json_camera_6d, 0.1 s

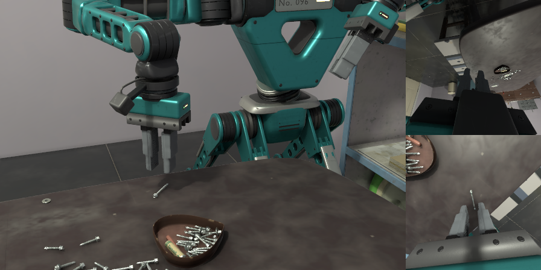R -72 47 813, 1 93 38, -93 -13 34, 22. L 249 -118 860, -49 85 16, 2 20 -98, 16. Camera 404, -1 -93 -38
{"right": {"position": [-0.072, 0.047, 0.813], "rotation": [-0.368, 0.355, -0.859, -0.930, -0.132, 0.344], "gripper": 0.022}, "left": {"position": [0.249, -0.118, 0.860], "rotation": [0.869, 0.481, 0.115, 0.022, 0.196, -0.980], "gripper": 0.016}}

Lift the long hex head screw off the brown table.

{"right": {"position": [-0.072, 0.047, 0.813], "rotation": [-0.368, 0.355, -0.859, -0.930, -0.130, 0.344], "gripper": 0.022}, "left": {"position": [0.248, -0.118, 0.860], "rotation": [0.864, 0.485, 0.134, 0.041, 0.198, -0.979], "gripper": 0.016}}
